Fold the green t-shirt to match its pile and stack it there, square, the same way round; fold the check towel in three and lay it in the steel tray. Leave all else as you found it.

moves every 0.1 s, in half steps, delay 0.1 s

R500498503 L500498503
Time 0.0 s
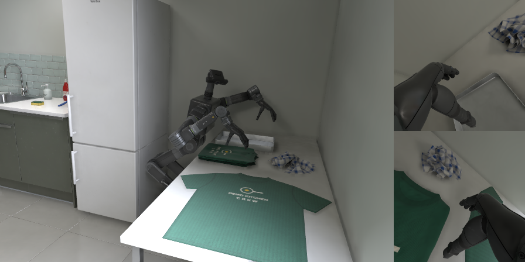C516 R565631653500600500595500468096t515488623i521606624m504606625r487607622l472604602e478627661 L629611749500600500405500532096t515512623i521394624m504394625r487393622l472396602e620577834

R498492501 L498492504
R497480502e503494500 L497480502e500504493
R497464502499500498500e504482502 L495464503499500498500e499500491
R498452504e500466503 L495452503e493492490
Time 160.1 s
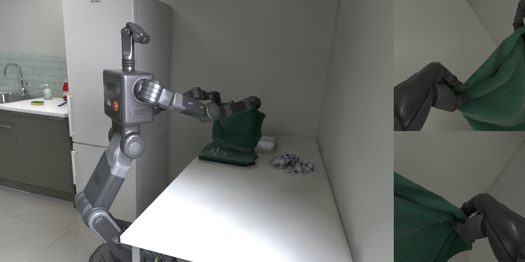C516 R595584709533567567529426560002t521542622i522562627m504557627r488549622l472550610e517574609 L542584733547577544445564447003t515466625i521448626m502449627r489457619l472451609e432589716

R490516483497498502500 L492516481500498503500
R490518480497498502500 L492518479500498503500
R492520479497498502500 L491522477497498502500
R489522478496496501500 L488524477497498502500
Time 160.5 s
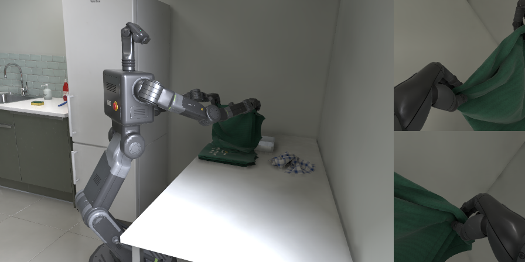C516 R594588706531569565530428562002t521542622i522561627m504557627r488549622l472550610e518577606 L541588729545578544444563446003t515466625i521448626m502449627r489457619l472451609e432591714

R488522477494496502500 L487526475497498502500
R487526475494496502500 L487526475498498504500
R487526475495498503500 L489528474498498504500
R489530474495496503500 L487530472497496502500
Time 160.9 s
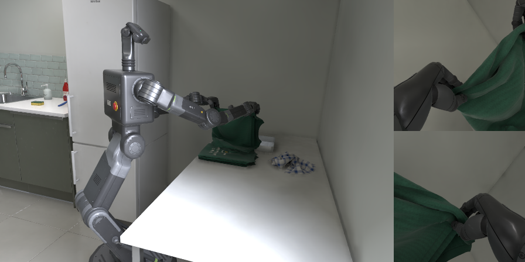C516 R592594702529572563529430566002t521542622i522561627m504557627r488549622l472550610e518581601 L539593725543579543444561444003t515466625i521448626m502449627r489457619l472451609e431594712

R486530473494496502500 L487532468495496503500
R486532470492496503500 L487532468e499514488
R486532470492496503500e503514470 L486534466496498505500
R486534470492496503500 L484536467496498505500
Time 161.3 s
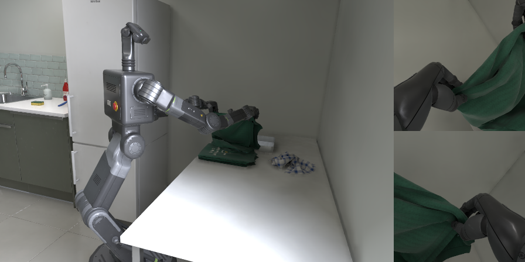C516 R590601697526575561529434570002t521542623i522561627m504557627r488549622l472550610e518586596 L536600718541581542444558442003t515466625i521448626m502449627r489457619l472451609e430598709

R486532470494496502500 L486534466495498503500
R485536469493496505500 L484538464497498502500
R485536469493496505500 L484538464497498502500
R485536469492498503500 L484536464495498503500
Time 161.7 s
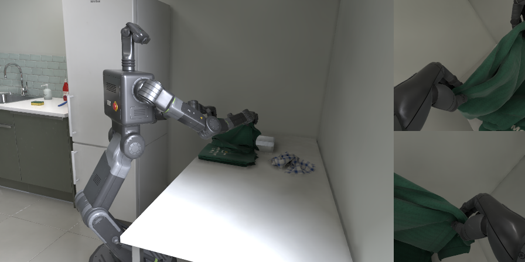C516 R587608691522579558528438573002t521542623i522561627m504557627r488549622l472550610e518589590 L534608712538583540443555439003t515467625i521448626m502449627r489457619l472451609e429601706

R487536468494498502500 L484538464495498503500
R484538467492496503500 L483540463496498505500
R486538466492496503500 L483540463498498504500
R485536469492496503500 L484538464495498503500
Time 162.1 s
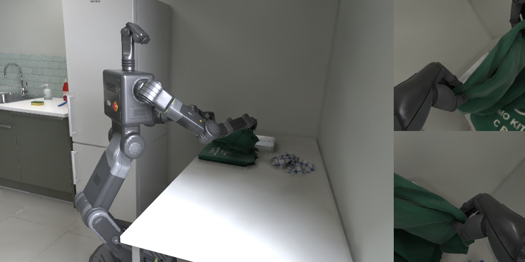C516 R585616684519582554528443577002t521542623i522561627m504557627r488549622l472550610e517593584 L531616704535585538442552437003t515467625i521448626m502449627r489457619l472451609e428605702

R485536469494496502500 L484538464495498503500e497514482
R485536469494496502500 L483538466495498503500e497512482
R483538470494496502500 L483538466497498502500e496514481
R486536470492498503500 L483536466497498502500e494516477
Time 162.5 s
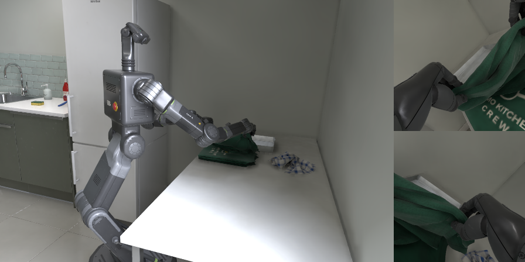C516 R582624678517584551527446580002t522542623i522561627m504557626r488549622l472550610e515596579 L528624697533587536442549435003t515467625i521448626m502449627r489457619l472451609e427609698

R486536470492498503500 L484536464497498502500e495516476
R486534470494496502500 L486534466497498502500e497512478
R485534472494496502500 L486534466498498504500
R486532470494498502500 L485534469498498504500
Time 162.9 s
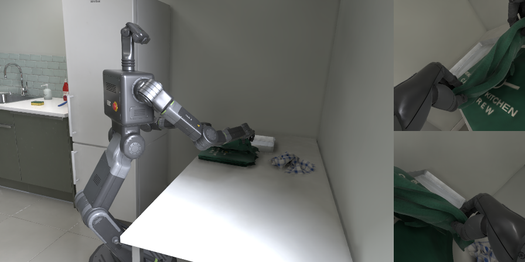C516 R580632672514587548526450583002t522542623i522561627m504557626r488549622l472550610e514599575 L525632690531588535442547433003t515467625i521448626m502449627r489457619l472451609e426612693

R486530473494498502500 L485532469497500502500
R487530472496498501500 L485530469497500502500
R489528474496498501500 L486528470497500502500
R489526474496500501500 L487528472497500502500
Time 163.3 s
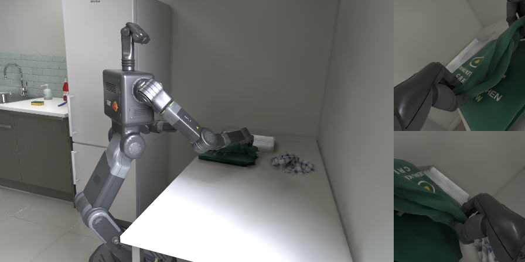C516 R578638666513588545525453585002t522542623i522561627m504557626r488549622l472550610e512601571 L523638684529590534442545432003t515467625i521448626m502449627r489457619l472451609e424614689

R490524475496500501500 L489526474497500502500
R488522477496500501500 L490522475497500502500
R489520478 L489520478
R490518480496500501500 L490518480498500501500
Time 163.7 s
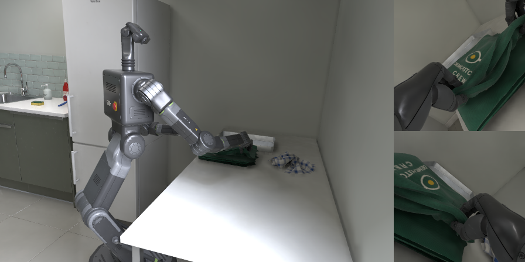C516 R576644661512590542525456586002t522542623i522561627m504556626r488549622l472550610e510603568 L521644679527591532441542431003t515467625i521448626m502449627r489457619l472451609e423616685

R492514481 L492516481498500501500
R493512483 L493514483
R495506489 L493508490498500501500
hold
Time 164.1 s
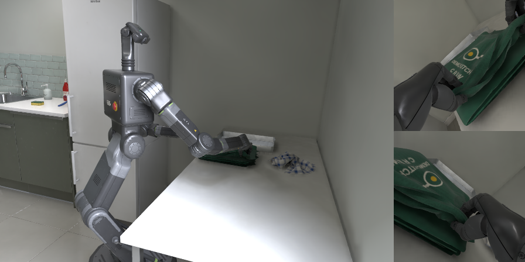C516 R575647658512590541525457587002t522542623i522561627m504557626r488549622l472550610e509604565 L520647675527591532441541431003t515467625i521448626m502449627r489457619l472451609e423617683

hold
L497500500
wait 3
R498500501
R500500503
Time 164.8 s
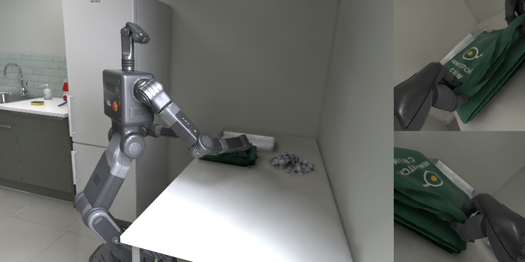C516 R575647657512590541525457587002t522541623i522561627m504557626r488549622l472550610e509604564 L520647675527591531440541431003t515467625i521448626m502449627r489457619l472451609e423617682

hold
hold
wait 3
Rt499532483i498473489m500488494r500501500l500501500 Lt505459480i497525488m503514493r500499500l500499500
R497498500t496515493i499487495m500499497r499510501l497510502 L496498501t503475491i499509496m502500497r498487503l497490502
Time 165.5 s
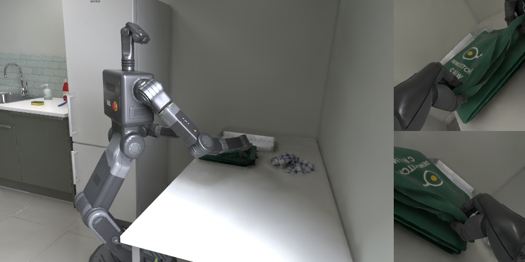C516 R575648658512590541525457587002t522541623i522561627m504557626r488549622l472550610e509604565 L520647675527591531440541431003t515467625i521448626m502449627r489457619l472451609e423617682

R496498498498500501500t494486502i500509499m500516500r499526501l498523502 Lt500505499i500484500m501477501r498469504l497476502
Rt494469502i500516499m501520500r500528500l500531500 L494498499t499523500i500472500m499472499r498467503l500469500
R496496498t495467501i500522498m501518499 Lt500528500i499474499m500477498r501471499
R496496498i500517499m500515499r501511499l502511498 L496498498t500521500i499479499m500485498r501486498l502488498
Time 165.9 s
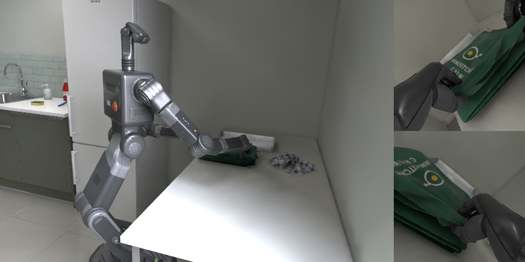C516 R575648657512591540526458587024t517530625i521568626m504569626r487571623l470572612e509604565 L519648675526591531440541431023t515471624i521435626m504431627r486430624l470429612e422618682

R495498496497500500500t499489499i500508499m500508499r500507499l501505498 L496498498t500507499i500492499m500494499l502494499
R495498496t500498500i500501500 L495500496498500501500t500503500l501496499
R497496495t500502500 L495498496t500502500
R497498495 L495498496t500502500
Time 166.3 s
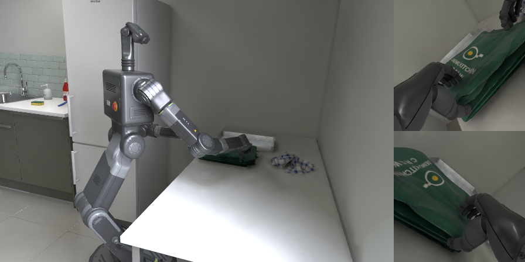C516 R575648657512591539525459588060t515508624i521584625m504583625r487583621l472585609e509604564 L519647674526591531440540431057t515489624i521417625m504417625r487416622l472415609e422618682

R497498495 L495498496
R495496493 L494498495t500499500
R495496493498500501500 L494496495
R495496493 L494498495
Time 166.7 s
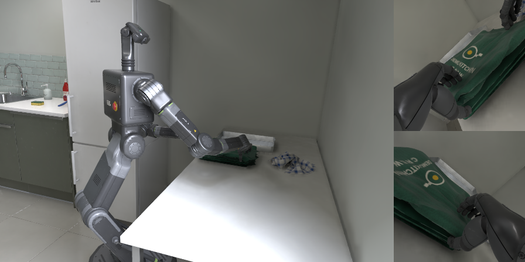C516 R574648655512591539526459588058t515510624i521583625m504583625r487584621l472585609e509604563 L518648673526592530440540430059t515491624i521417625m504417625r487416622l472414609e422618682

R497496495 L494498495
R495498493 L494498495e504498502
R495498493499500498500 L494498495498500501500
R495498493 L494498495
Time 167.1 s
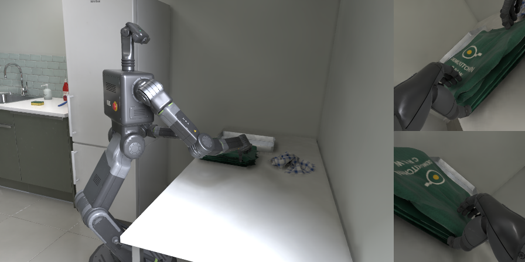C516 R574648654511592539526460588058t515510624i521583625m504583625r487584621l472585609e509604561 L518647672526592530440540431058t515490624i521417625m504417625r487416622l472414609e422618681

R495496493497500500500 L494498495
R494496492 L494496492
R494494492498500501500 L493496493
R494494492498500501500 L493494493498500501500
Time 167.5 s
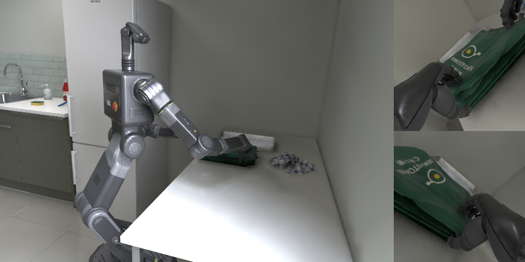C516 R573647653511592537526461588058t515510624i521583625m504583625r487584621l472585609e509604560 L517647671525592530440539430058t515490624i521417625m504417625r487416622l472414609e422618681

R494488492497500502500e507490485 L493490493497500502500
R493486490496500501500e507488483 L493486490
R495482489e506488481 L492482489497500502500
R492482489497500500500e504492482 L493480487497500502500
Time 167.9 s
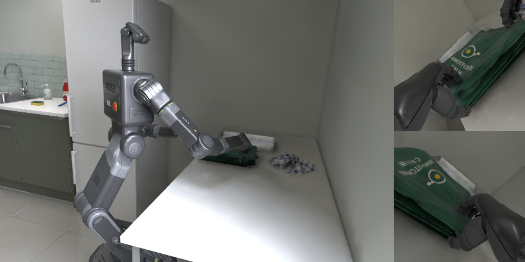C516 R573646651510593536526463589058t515510624i521583625m504583625r487584621l472585609e510602557 L516646669524593529440537430058t515490624i521417625m504417625r487416622l472414609e422618681

R493478487496502501500 L493478487495502503500
R492476486494504502500 L493478487495504503500
R492472486492506503500 L495474486495504503500
R491470484492504503500 L495472486493504505500
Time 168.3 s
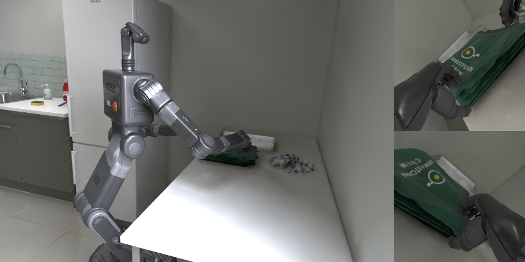C516 R572643648510594533527465590058t515510624i521583625m504583625r487584621l472585609e511600553 L515642666522594526438534429058t515490624i521417625m504417625r487416622l472414609e422618680

R492466481492504503500 L496468483493504505500
R492464479492504503500 L496464483493506505500
R489462478492506503500 L494460482495506506500e524486510
R489462481494506502500 L496462483496504505500e531478520
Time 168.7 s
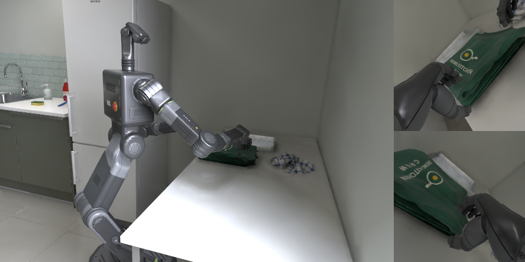C516 R571637644509596528531471590058t515510624i521583625m504583625r487584621l472585609e512597548 L514637663520596521435529430058t515490624i521417625m504417625r487416622l472414609e424618679

R492472486 L497474490497502502500e523482515
L498488497498502501500
hold
hold
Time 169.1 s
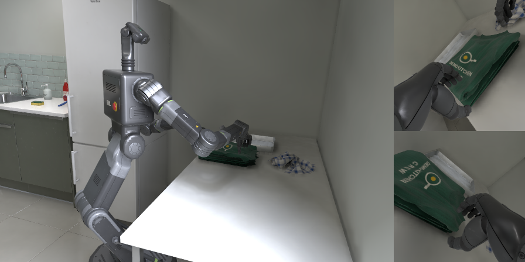C516 R570632641509596525534474590058t515510624i521583625m504583625r487584621l472585609e512595545 L514632661518597518432526431058t515490624i521417625m504417625r487416622l472414609e428615682

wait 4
L497500502
hold
hold
hold
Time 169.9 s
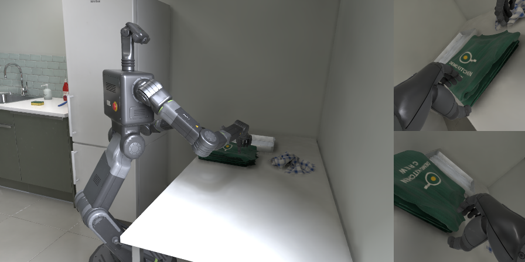C516 R570632641509596525534474590058t515510624i521583625m504583625r487584621l472585609e512595545 L514632661518597518432526431058t515490624i521417625m504417625r487416622l472414609e428615682

hold
B502503495
B505509485
B510515474
B514521464
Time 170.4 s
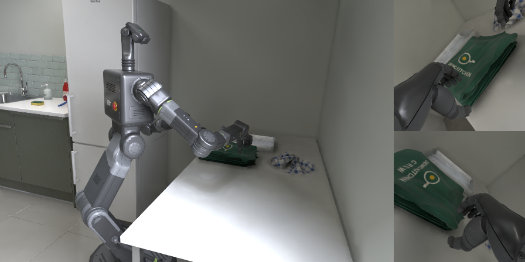C516 R570632639510596525536473589058t515510624i521583625m504583625r487584621l472585609e511595545 L515632660519597518430526433058t515490624i521417625m504417625r487416622l472414609e429615684

R497498507 B518527454
B522533444
B526536437
B528539431
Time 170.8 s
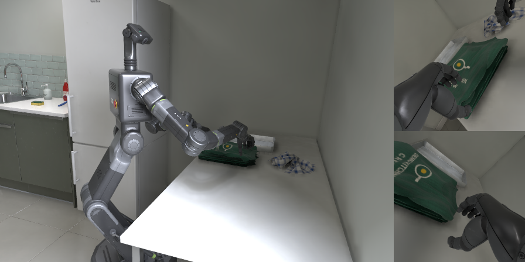C516 R572632632513596523548473584058t515510624i521583625m504583625r487584621l472585609e502595546 L520632661521597515422526444058t515490624i521417625m504417625r487416622l472414609e437615694

B531543425
B533545420
L500498503 B534546418
B534547417
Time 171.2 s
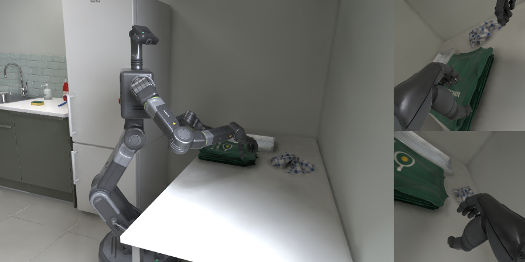C516 R574632619518596519566474571058t515510624i521583625m504583625r487584621l472585609e487595551 L530632659524597510411526462058t515490624i521417625m504417625r487416622l472414609e456615709

B534547418
B533546419
B532544422
B530542426
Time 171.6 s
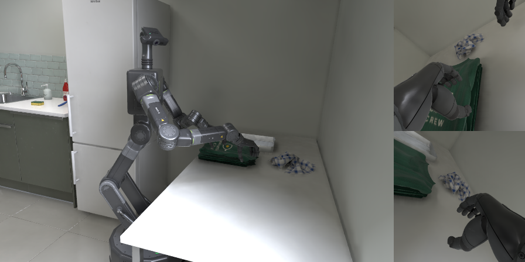C516 R572632606522596515580474553058t515510624i521583625m504583625r487584621l472585609e471595561 L539632655526597504405526484058t515490624i521417625m504417625r487416622l472414609e479615721

B527538432
B524535439
B521531446
B518526455
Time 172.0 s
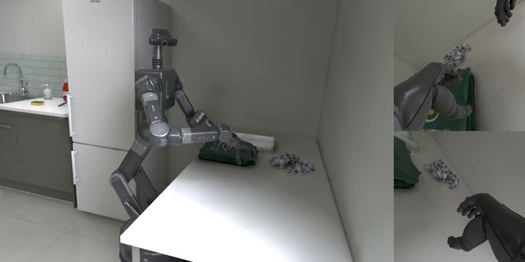C516 R569632596524596510589474537058t515510624i521583625m504583625r487584621l472585609e460595571 L546632650526597499403526503058t515490624i521417625m504417625r487416622l472414609e500615727

B514520466
B509514477
B505507487
hold
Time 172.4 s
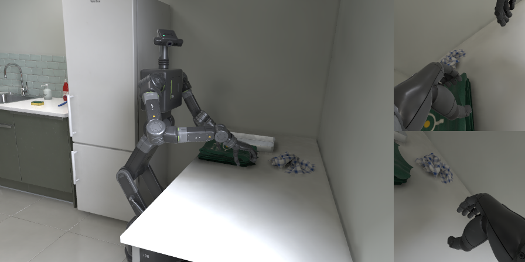C516 R567632592525596508592474529058t515510624i521583625m504583625r487584621l472585609e456595577 L549632648526597497404526511058t515490624i521417625m504417625r487416622l472414609e512615728

hold
hold
R501498504498500501500
hold
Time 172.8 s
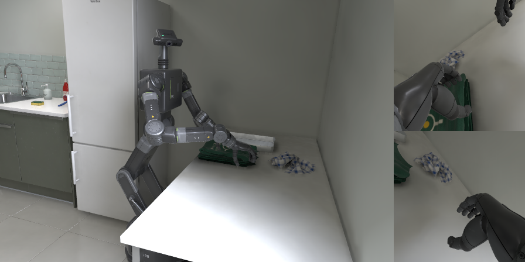C516 R566632590525596508592473528058t515510624i521583625m504583625r487584621l472585609e455595577 L548632647526597497404526512058t515490624i521417625m504417625r487416622l472414609e513615728

hold
hold
hold
hold
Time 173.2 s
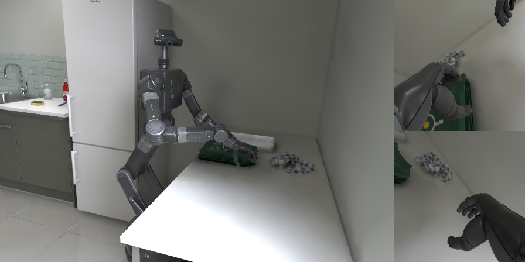C516 R567632591525597507592474529058t515510624i521583625m504583625r487584621l472585609e456595577 L548632647526597497404526512058t515490624i521417625m504417625r487416622l472414609e513615728

Lt504498501i500497500m500499500
Lt530482499i501484498m500488502r500496500
Lt551458486i503464491m500466499r499485500l497492498
Lt549437468i504454481m500447488r497464494l493480492
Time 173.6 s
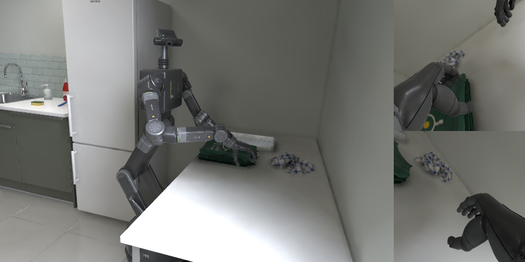C516 R567632591525597507592474528058t515510624i521583625m504583625r487584621l472585609e456595577 L548632647526597497404526512058t524486626i521412625m504414626r487416622l472414609e513615728

Lt519430455i504459476m501452482r496449480l490472484
Lt490443460i503476481m501464477r496458478l491474482
Lt486469477m501484488
Lt493489491i501495495m500491492r499491492
